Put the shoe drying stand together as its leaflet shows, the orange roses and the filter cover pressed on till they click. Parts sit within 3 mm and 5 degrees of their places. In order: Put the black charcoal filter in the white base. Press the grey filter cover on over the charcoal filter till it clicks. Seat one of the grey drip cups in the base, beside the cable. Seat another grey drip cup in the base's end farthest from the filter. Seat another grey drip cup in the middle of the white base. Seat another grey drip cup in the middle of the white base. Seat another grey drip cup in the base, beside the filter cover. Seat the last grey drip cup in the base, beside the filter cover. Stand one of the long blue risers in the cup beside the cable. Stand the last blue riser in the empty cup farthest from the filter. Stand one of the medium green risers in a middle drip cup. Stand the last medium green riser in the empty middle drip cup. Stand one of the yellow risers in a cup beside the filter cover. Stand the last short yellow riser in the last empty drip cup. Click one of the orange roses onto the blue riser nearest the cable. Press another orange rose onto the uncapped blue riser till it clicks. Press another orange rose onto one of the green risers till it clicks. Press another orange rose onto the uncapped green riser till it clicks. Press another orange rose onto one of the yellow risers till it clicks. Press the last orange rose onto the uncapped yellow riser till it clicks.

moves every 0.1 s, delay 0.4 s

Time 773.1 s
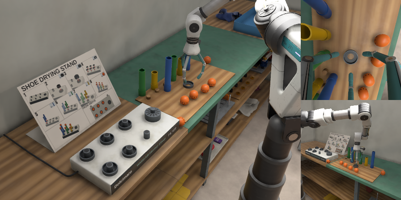C535 R549716600501600500548500412082t500452699i541524699m459524699e617585601

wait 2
R500509497499500500500t500505500i496498500m504497500
R499517497
R499522497t500505500i496498500m504498500
R500520498t500504500i496498500m504498500
R501513498t500504500i496498500m504498500
Rt500504500i496498500m504498500
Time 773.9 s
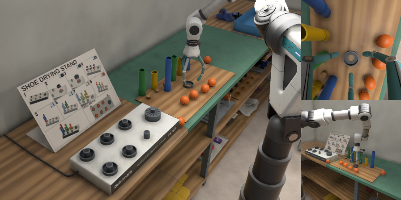C535 R549718600500600500548500412078t500455699i540523699m461522699e616587601

Rt500504500i496498500m504498500
Rt500504500i496498500m504498500
Rt500504500i496498500m504498500
Rt500504500i496497500m504498500
Rt500504500i496497500m504497500
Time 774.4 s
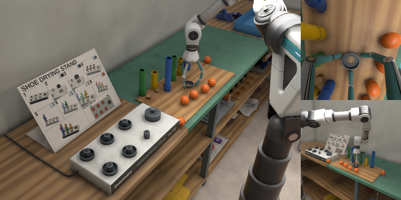C535 R549724600500600500548500412064t500462699i534520699m467519699e613589602

Rt500499500i499500500m500499500
Rt500503500i494497499m506497499
Rt500508498i489494497m511494497
Rt500512497i486492496m515492496
Rt500511498
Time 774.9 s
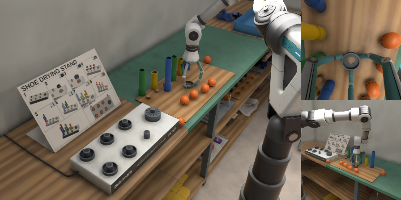C535 R549724599500600500548500412055t500466699i530517700m471517700e613589602

Ri487492497
hold
hold
R500487499
R500472497e515491497
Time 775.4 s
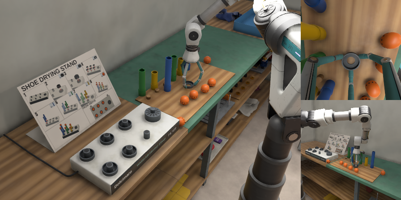C535 R549724600500600500548500412052t500467699i528517699m472517699e613589602

R498458487500499500500e522488496
R495452473500497500500
R492454457500495500500
R489459446500494500500
R487465438500493500500
R486468435500493500500m513491497
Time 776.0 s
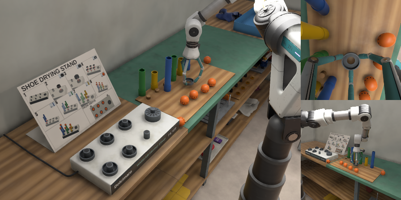C535 R549715598500600500548500412052t500467699i528516699m472517699e618585600

R484471434500492500500
R482473433499492499500e475518506
R480476433499492499500
R478478432499492499500
R476481432500492500500
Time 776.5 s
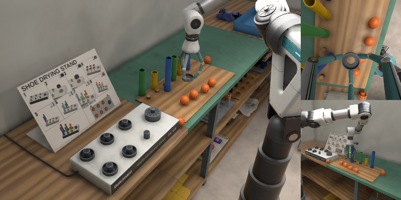C535 R543699576499600500556500417052t500467699i528516699m472516699e616584600

R474484432500492500500
R472486432500492500500
R471488433500492500500
R469491433500492500500
R468493434500493500500e426537473
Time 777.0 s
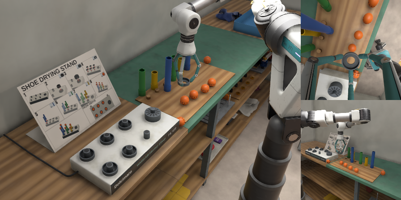C535 R534689549500600500565500424052t500467699i528516699m472516699e597596603

R467496434500493500500e427534466
R465499435500492501500
R463503436500492501500
R462507437500492501500
R460510439500492501500
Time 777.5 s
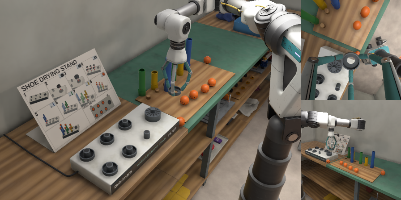C535 R520685522501600499573499432052t500467699i528516699m472516699e565614594

R460514441500492501500
R463524448500493501500
R469533457500495501500
R480538471499497501500
R490536484499498501500
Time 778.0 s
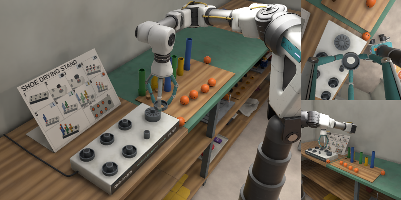C535 R504687497501600500580499440052t500467699i528516699m472516699e539625574

R497525494
hold
hold
hold
hold
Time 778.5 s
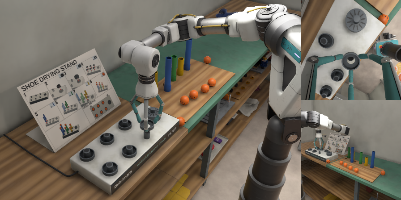C535 R493700483501600499584499445052t500467699i528516699m472516699e532632563

hold
hold
R502501499
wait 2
R502501499501500500500
R503502499
R503504499502500500500
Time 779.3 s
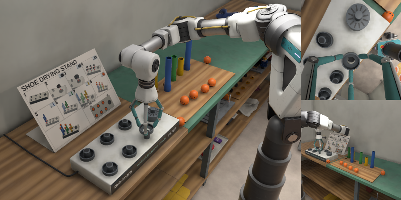C535 R493702483500600499584499445052t500467699i528516699m472516699e532633563

R502506499
R502507499
R501508500
R501508500
R501508500
R501508499
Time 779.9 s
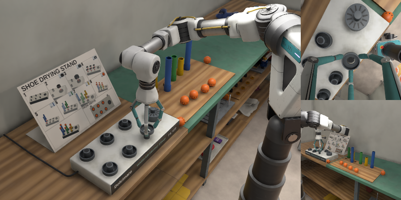C535 R493703483500600501584500445052t500467699i528516699m472516699e532633562

R501508499
R501508499
R501508499
R502507499
R502507499
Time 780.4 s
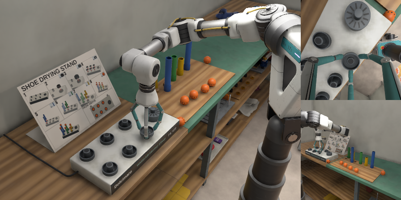C535 R493706483500600501584500445052t500467699i528516699m472516699e532635562

R501507499
R501508499
R501508499
R501508499
R501508499
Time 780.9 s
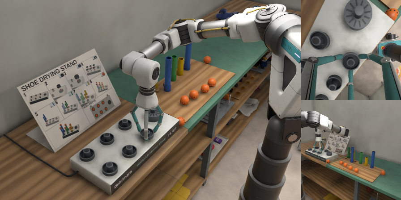C535 R493709483500600501584500445052t500467699i528516699m472516699e533636562

R501508499
R501500499
R501500499
hold
hold
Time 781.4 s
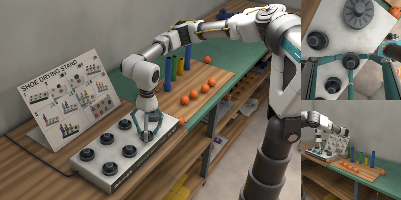C535 R493712483500600501584500445052t500467699i528516699m472516699e533637562

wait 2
Ri489493498m512492497
Rt500505499i495497499m506496499
Rt500499500i500501500m500500501
Ri501500500m499501500
Rt500498500i501501500m499501500
Rt500498500i502501500m498501499
Rt500497500i503502500m497501500
Rt500494500i506504500m494504500
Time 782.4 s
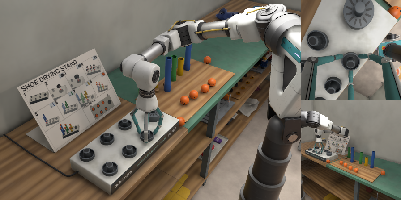C535 R493712483500600501584500445056t500465699i530517699m470517699e533637562

hold
Ri504502500
Rm498501500
hold
hold
R501487500t500503500i497498500m503498500
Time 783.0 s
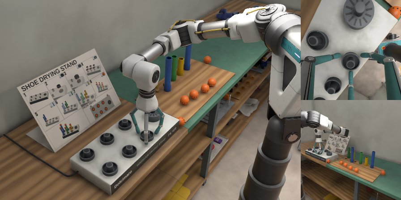C535 R493712483500600501584500445071t500458699i536521699m464521699e533637562

R502473501i496498500m504498500
R503456507t500507500i491495499m509495499
R507448515t500500501i499500500m501499500
R512450531t500500501i501500500
R517458545t500498500
R521467557
R522471561
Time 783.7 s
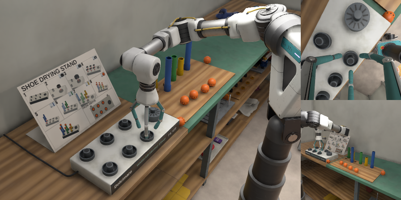C535 R494700485500600501584501445057t500464699i530517699m470517699e533632564

R523474563500499499500
R523475563
R523477563
R523478563
R523479563
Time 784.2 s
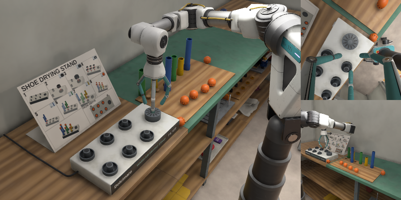C535 R502685507499600500584501446063t500462699i533518699m467519699e547622582

R523480564
R524481565
R523482565
R523483565
R523484565
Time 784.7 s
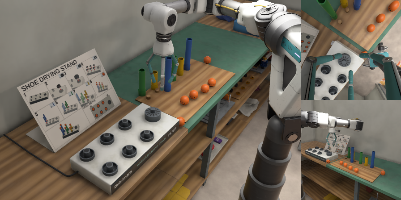C535 R511676533500600500584500446063t500462699i533518699m467519699e572610597

R524485565500499500500e564469505
R524486566e561473501
R524487566e556477498
R524488566e552481496
R524489566
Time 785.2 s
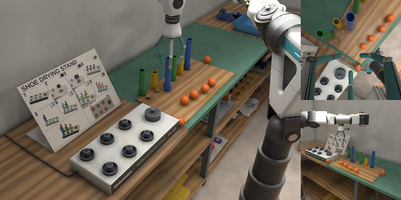C535 R521669560500600500584500446063t500462699i533518699m467519699e599595603

R524490566
R524491567
R524492567
R524494567e524493494
R524496567e518499496
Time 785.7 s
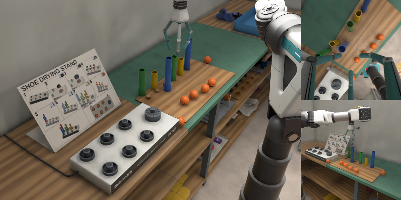C535 R531664587500600499585500447063t500462699i533518699m467519699e619587601

R524497567501499500500
R524498567
R523500567
R523503565
R521513558
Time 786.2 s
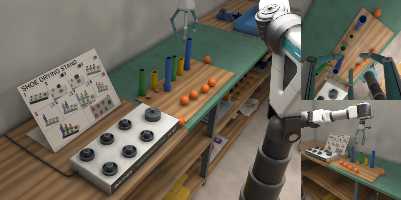C535 R541661615500600499585500447063t500462699i533518699m467519699e629584598

R517524547e492511504
R511531531e492513504
R506532516e493514504
R502523505e494509503
R501512500
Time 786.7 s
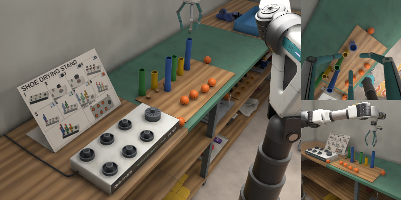C535 R551664641500600499585499448063t500462699i533518699m467519699e630585598

hold
hold
hold
hold
hold
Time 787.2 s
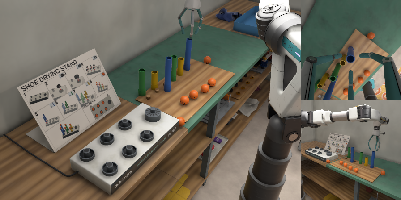C535 R552673645500600500585500448063t500462699i533518699m467519699e629588599

R499500498
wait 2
R499512497500500501500t500505500i496498500m504498500
R500525497
R500538497t500505500m504498500
R500543498t500505500i496498500m504498500
R500540498t500505500m504498500
R500533498t500505500i496498500m504498500
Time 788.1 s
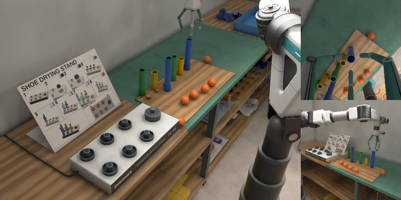C535 R552674645500600500585500448058t500465699i531518699m469518699e629588599

R500521499t500505500i496498500m504498500
Rt500504500m504498500
Rt500504500i497498500m504498500
Rt500504500i497498500m504498500
Rt500504500i497498500m504497500
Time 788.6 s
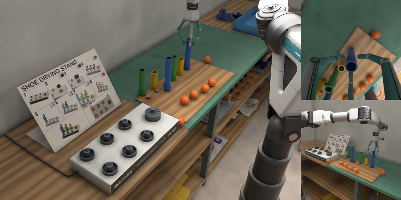C535 R551690645499600500585500448045t500472699i525515699m475515699e626591600

Rt500504500i497498500m504497500
Rt500504500i497498500m504498500
Rt500499500i496498500m499500500
Rt500506498i492496498m508495497
Rt500513495i484491494m517490493
